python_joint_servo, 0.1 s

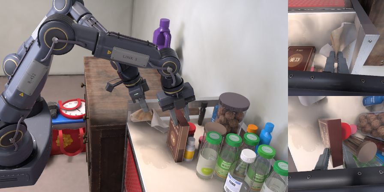R joints -29 37 -42 71 6 57 82, 620 -240 159, 34 -1 -94, 94 1 34, 31. L joints -32 45 10 83 -48 52 59, 539 -76 100, 44 -5 -90, 11 99 0, 7. Torso joints 524. Camera 282 -980 716, 23 83 -51, 97 -21 9
right.servo_j([-0.507, 0.651, -0.733, 1.235, 0.108, 1.003, 1.424])
right.gripper.move(0.031)
left.servo_j([-0.558, 0.785, 0.179, 1.450, -0.843, 0.902, 1.022])
left.gripper.move(0.007)
torso.move(0.524)

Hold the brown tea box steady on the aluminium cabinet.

right.servo_j([-0.507, 0.651, -0.733, 1.237, 0.108, 0.999, 1.424])
right.gripper.move(0.029)
left.servo_j([-0.563, 0.793, 0.172, 1.451, -0.846, 0.898, 1.037])
left.gripper.move(0.005)
